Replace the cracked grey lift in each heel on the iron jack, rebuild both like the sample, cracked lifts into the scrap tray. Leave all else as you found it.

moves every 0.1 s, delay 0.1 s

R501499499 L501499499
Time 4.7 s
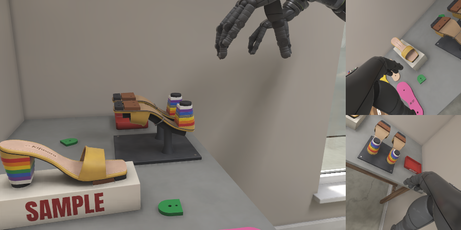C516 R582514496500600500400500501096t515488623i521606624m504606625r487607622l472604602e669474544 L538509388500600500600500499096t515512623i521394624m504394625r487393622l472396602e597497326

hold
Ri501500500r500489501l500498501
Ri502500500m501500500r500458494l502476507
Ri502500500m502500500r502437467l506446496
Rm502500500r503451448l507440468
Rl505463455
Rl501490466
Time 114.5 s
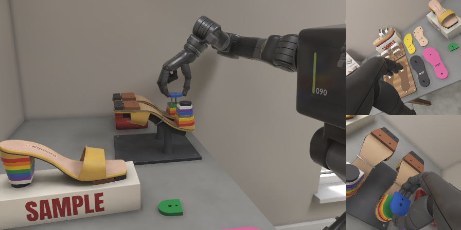C516 R504547482500600500403500477040t515518624i524573625m506573625r490543556l478542551e560513559 L569509346500600500594500533096t515512623i521394624m504394625r487393622l472396602e631501299

R500515500
R500512500t500509499i500495499m500495499
R500507500t500503500i500498500m500498500
Rt500499500i500501500m500501500
Rt500499500i500502500
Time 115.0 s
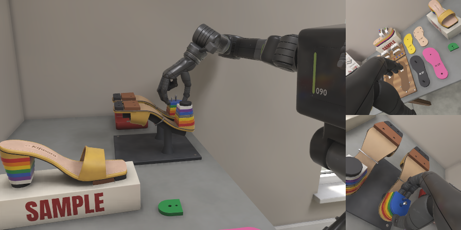C516 R504554482500600500403500477041t515517625i524573625m507573626r490543556l478542551e561514559 L569509346500600500594500533096t515512623i521394624m504394625r487393622l472396602e631501298

Rt500499500i500502500m500502500
Rt500498500i500503500m500503500
Rt500495500i500506500m500507500r500499501l500499501
Ri500506500m500507500r500500503l500500503
Rt500498500r500499504l500499504
Ri500502500r500497505l501497504
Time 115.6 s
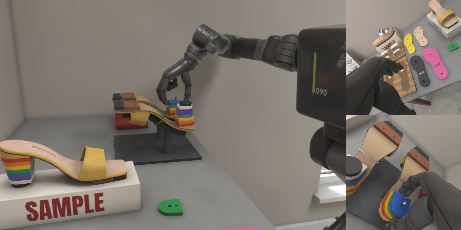C516 R504554482500600500403500477054t515512625i524580625m507581626r490542557l478541552e561514559 L569509346500600500594500533096t515512623i521394624m504394625r487393622l472396602e631501298

Rr500498505l501498504
Rr500499505l501499504
hold
Rr500500502
Rr500500501l500500501
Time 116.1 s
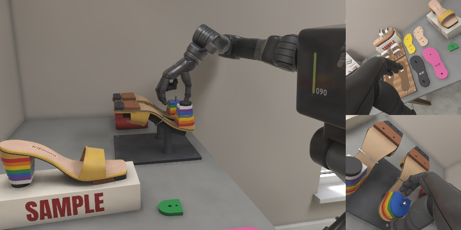C516 R504554482500600500403500477056t515512625i524582625m507582626r490540565l479539559e561514559 L569509346500600500594500533096t515512623i521394624m504394625r487393622l472396602e631501298

R500497500
R500488500
R500477500m500499500
R500472501
R498472506
R494483520
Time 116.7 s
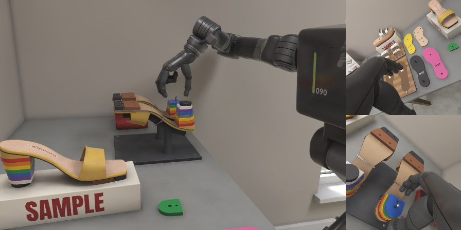C516 R503545483500600500403500477055t515512625i524582625m507582626r490540566l478539560e561512559 L569509346500600500594500533096t515512623i521394624m504394625r487393622l472396602e631501298

R489496534
R487515542
R487529543
R489542537
R491548528e524511506
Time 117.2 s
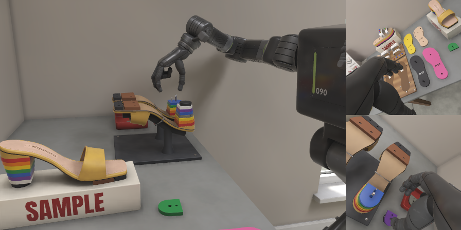C516 R498550501501600500403500477055t515512625i524582625m507582626r490540566l478539560e575518564 L569509346500600500594500533096t515512623i521394624m504394625r487393622l472396602e631501298

R494551519e517508503 Le497501500
R497547510e509504501
R498534504e505500500
R500524502
R500510500
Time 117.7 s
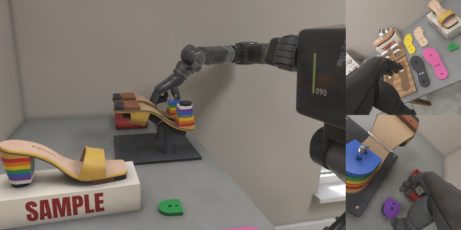C516 R495573508500600500403500477055t515512625i524582625m507582626r490540566l478539560e579520565 L569509346500600500594500533096t515512623i521394624m504394625r487393622l472396602e631501298

hold
hold
hold
R500507499
R500514499
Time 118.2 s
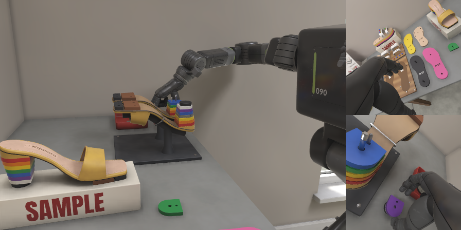C516 R495575508500600500403500477055t515512625i524582625m507582626r490540566l478539560e579520565 L569509346500600500594500533096t515512623i521394624m504394625r487393622l472396602e631501298

R500516499
R500512500
R500506500
hold
hold
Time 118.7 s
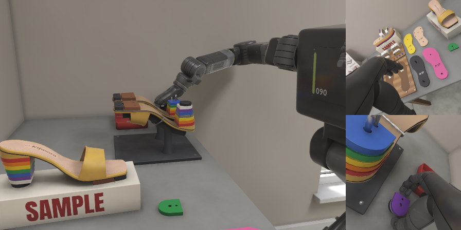C516 R496581508500600500403500477055t515512625i524582625m507582626r490540566l478539560e578520565 L569509346500600500594500533096t515512623i521394624m504394625r487393622l472396602e631501298

Rt500503500i500497500m500497500
Rt500505500i500495500m500494500
Ri500495500
Rt500505500i500495500m500494500
Rt500504500i500495500m500494500
Rt500504500i500495500m500494500
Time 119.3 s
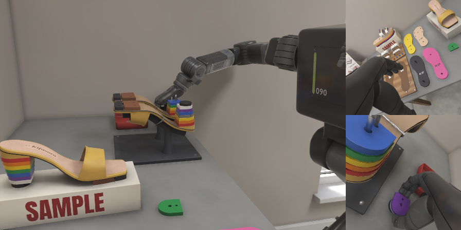C516 R496581508500600500403500477043t515517625i524575626m507574626r490540566l478539560e578520565 L569509346500600500594500533096t515512623i521394624m504394625r487393622l472396602e631501298

Rt500499500i500494500m500499500
Ri500494500m500500499
Rt500506499i500499500m500497499
Rt501512498i499499499m499494498r500500498l501501498
Rt501516497i499497498m499493498r500500497
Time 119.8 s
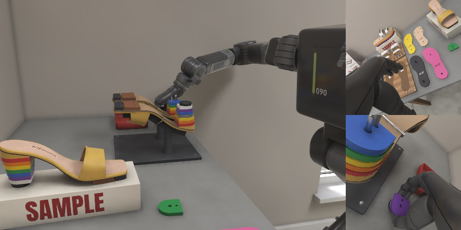C516 R496581508500600500403500477039t515518624i524572626m506571625r490540565l479539559e578520565 L569509346500600500594500533096t515512623i521394624m504394625r487393622l472396602e631501298

Rt501513498i499495499r500500497l501500497
Ri499494499m500493498r500500497l501500497
Rr500500497
Rr500500497l500500498
Rr500500497l500500498
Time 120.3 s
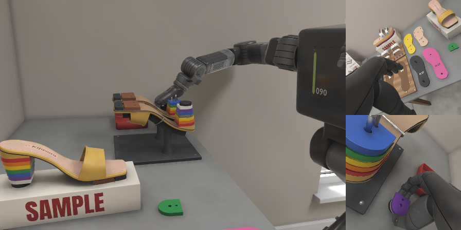C516 R496581508500600500403500477038t515519624i523572625m506571625r490540561l479540555e578520565 L569509346500600500594500533096t515512623i521394624m504394625r487393622l472396602e631501298

hold
R500498500t500512498r500501497l500501498
R500489499
R500477499
R500463497r499501499l500501499
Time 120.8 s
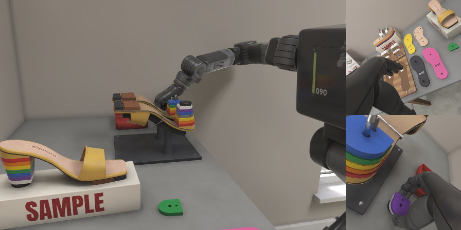C516 R496578508500600500403500477038t515519624i523572625m506571625r490541557l479540552e579520565 L569509346500600500594500533096t515512623i521394624m504394625r487393622l472396602e631501298

R501454494
R503449490
R504449485r500502499l500501499
R506451479
R507455473
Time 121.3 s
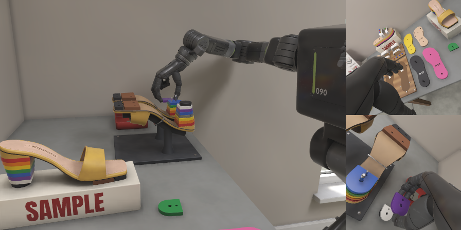C516 R497554503500600500403500477038t515519624i523572625m506571625r490543556l478542551e577519564 L569509346500600500594500533096t515512623i521394624m504394625r487393622l472396602e631501298

R509463466
R511472460
R511487461500501500500
R509501467
R506510479
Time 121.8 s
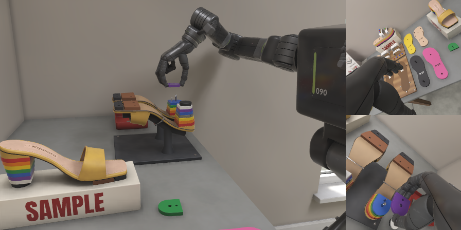C516 R503541484500600500402500478038t515519624i523572625m506571625r490543556l478542551e560512559 L569509346500600500594500533096t515512623i521394624m504394625r487393622l472396602e631501298

R503512492
R501509498
hold
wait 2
R500501500500499500500
R500502500500498500500
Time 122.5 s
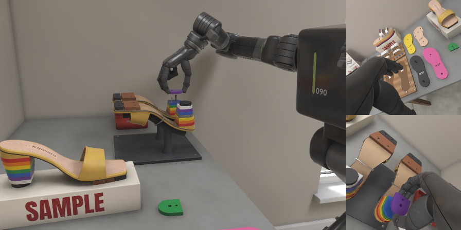C516 R503545482500600500402500478038t515519624i523572625m506571625r490543556l478542551e559513558 L569509346500600500594500533096t515512623i521394624m504394625r487393622l472396602e631501298

R500503500
R500503500
R500504500
R500504500
R500503500
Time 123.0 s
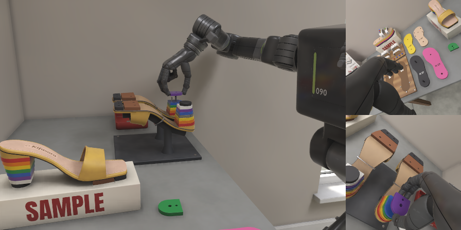C516 R503547482500600500403500476038t515519624i523572625m506571625r490543556l478542551e560513559 L569509346500600500594500533096t515512623i521394624m504394625r487393622l472396602e631501298

hold
Rt499512498i500495499m500492498
hold
R500500499
R500504500
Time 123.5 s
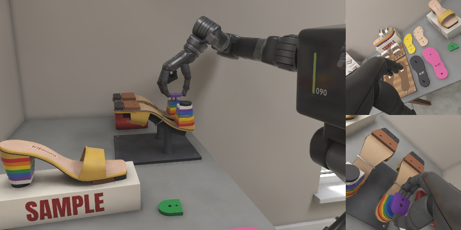C516 R503547482500600500403500476038t514519624i524572625m506571625r490543556l478542551e560513559 L569509346500600500594500533096t515512623i521394624m504394625r487393622l472396602e631501298

R501509500
R501510500
R500508500t500509499i500496499m500494498
Rt500503500i500499500m500498500
Rt500499500i500501500m500501500
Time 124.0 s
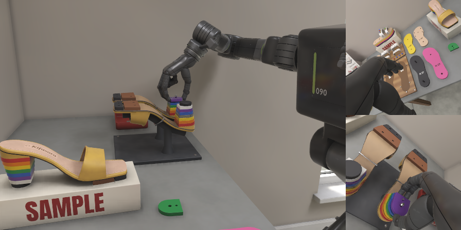C516 R504551482500600500403500476038t514518624i524571625m506571625r490543556l478542551e561514559 L569509346500600500594500533096t515512623i521394624m504394625r487393622l472396602e631501298

Rt500499500i500502500
Rt500499500i500502500m500502500
Rt500498500i500503500m500502500
Rt500495500i500506500m500507500r500499501l500499501
Rt501495500i500507500m500507500r500499502l501498504
Rt501498500r500498506l500499503
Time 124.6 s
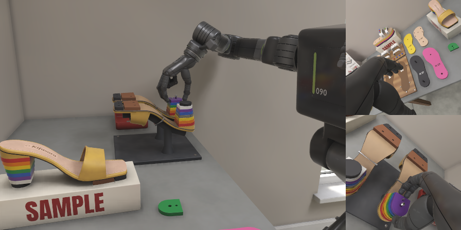C516 R504551482500600500403500476049t514513624i524577625m507578626r490543556l478542551e561514559 L569509346500600500594500533096t515512623i521394624m504394625r487393622l472396602e631501298

Rr500499504l501498505
Rr500497504l500500503
Rr500498504l500500503
R500500499l500500502
hold
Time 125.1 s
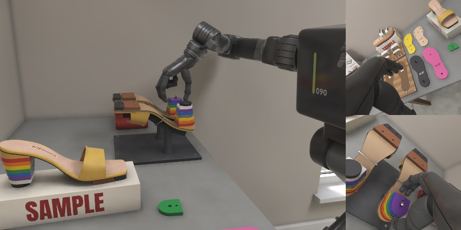C516 R503551482500600500403500476054t515512624i524581625m507581626r490539564l478540557e561514559 L569509346500600500594500533096t515512623i521394624m504394625r487393622l472396602e631501298

Rr500501501l501500501
R500497500r500501501l501500501
R500488500r500501501
R500478501t500501500i500499500l500499501
R499474505r500500501
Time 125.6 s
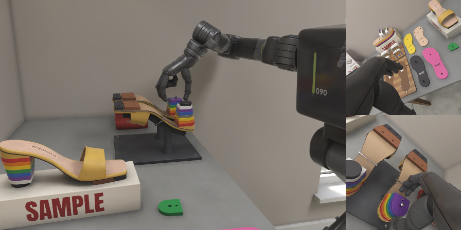C516 R503549482500600500403500476054t515512624i524581625m507581626r490540565l479540559e560513559 L569509346500600500594500533096t515512623i521394624m504394625r487393622l472396602e631501298

R496477512
R491490526
R488505539500501500500
R487523543
R488535540500501500500
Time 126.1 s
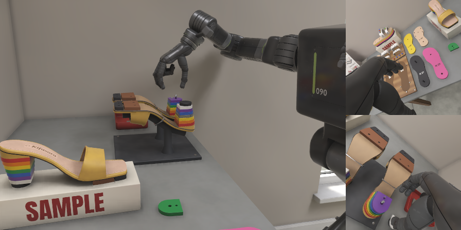C516 R499544494500600500403500477053t515513624i524580625m507581626r490540566l478539560e570516563 L569509346500600500594500533096t515512623i521394624m504394625r487393622l472396602e631501298

R491545532501501500500
R493550524e519506505
R495550515500501501500e511505503
R497546509
R498533504500501500500
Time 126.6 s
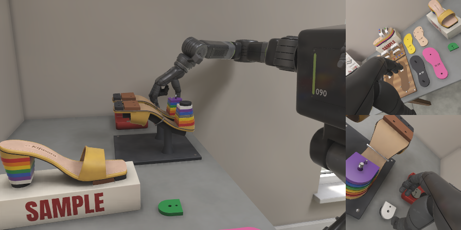C516 R496566507500600500402500478053t515513624i524580625m507581626r490540566l478539560e578518565 L569509346500600500594500533096t515512623i521394624m504394625r487393622l472396602e631501298

R500522501
R500510499
hold
hold
hold
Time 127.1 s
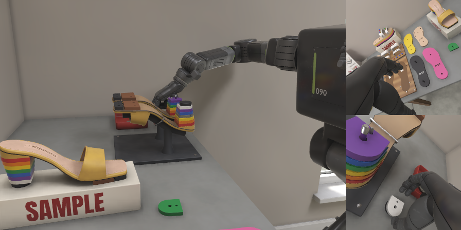C516 R495576508500600500402500479053t515513624i524580625m507581626r490540566l478539560e578518565 L569509346500600500594500533096t515512623i521394624m504394625r487393622l472396602e631501298

hold
R499506500
R499513500
R500516500
R500512500
R500507500
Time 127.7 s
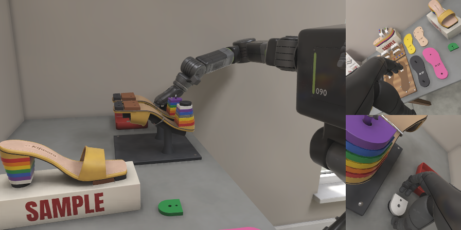C516 R495582508500600500402500479053t515513624i524580625m507581626r490540566l478539560e577517564 L569509346500600500594500533096t515512623i521394624m504394625r487393622l472396602e631501298

hold
hold
Rt500503500i500497500m500496500
Rt500505500i500495500m500494500
Rt500505500i500495500m500494500
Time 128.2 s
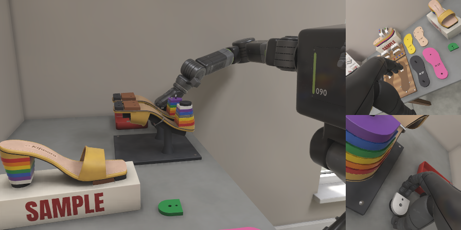C516 R495583508500600500402500479049t515515624i524578625m507579626r490540566l478539560e577517564 L569509346500600500594500533096t515512623i521394624m504394625r487393622l472396602e631501298

Rt500504500i500495500m500494500
Rt500504500i500495500m500494500
Rt500504500i500495500m500494500
Rt500499500i500495500m500499499
Rt500503500i499499500m500498499
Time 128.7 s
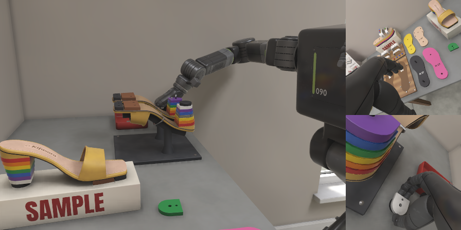C516 R495583508500600500402500479038t515518625i524571626m507571626r490540566l478539560e577517564 L569509346500600500594500533096t515512623i521394624m504394625r487393622l472396602e631501298

Rt501508498i499498499m500496498r500501498l501500499
Rt501514498i499497499m500494499r500500497l501500497
Ri500495499r500500497
Rm499493498r500500497l501500497
Rr500500497
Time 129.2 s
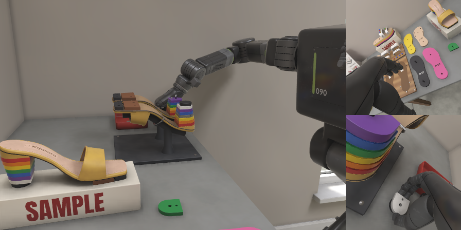C516 R495583508500600500402500479036t515520624i524571625m507571626r490540563l479539557e577517564 L569509346500600500594500533096t515512623i521394624m504394625r487393622l472396602e631501298

Ri499494499r500500497l501500498
Rt500512498r500500497l500500498
hold
Rr500501497l500500498
hold
hold
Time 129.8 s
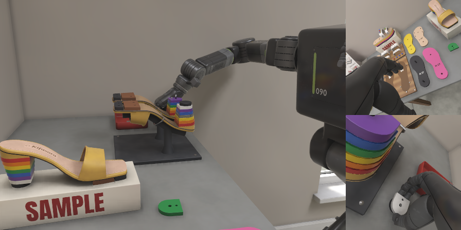C516 R495583508500600500402500479036t515520625i524571625m506570625r491540558l479539553e577517564 L569509346500600500594500533096t515512623i521394624m504394625r487393622l472396602e631501298

Rr499501499l500501499
R500498499
R500490499
R500479499r500501499l500501499
R500465497
R501454495
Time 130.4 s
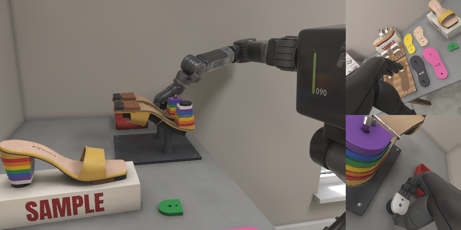C516 R495575508500600500402500479036t515520625i524571625m506570625r490542556l478541551e578517565 L569509346500600500594500533096t515512623i521394624m504394625r487393622l472396602e631501298

R502448491e497503501
R504447487
R505449481500499500500
R507452475
R509459467
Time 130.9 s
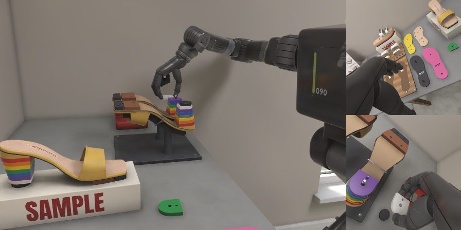C516 R498549501500600500402500478036t515520625i524571625m506570625r490542556l478541551e573517563 L569509346500600500594500533096t515512623i521394624m504394625r487393622l472396602e631501298

R511467460
R512482459
R510497464
R507509476
R503513488
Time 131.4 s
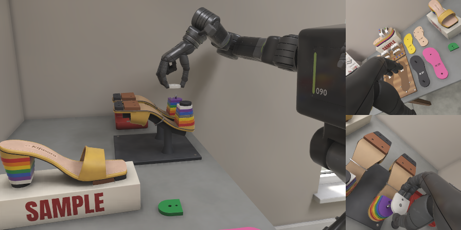C516 R503541483500600500402500478036t515520625i524571625m506570625r490542556l478541551e561513559 L569509346500600500594500533096t515512623i521394624m504394625r487393622l472396602e631501298

R501510497
Rt499512498m500494499r500501500l500501500
hold
hold
R500501500500498500500
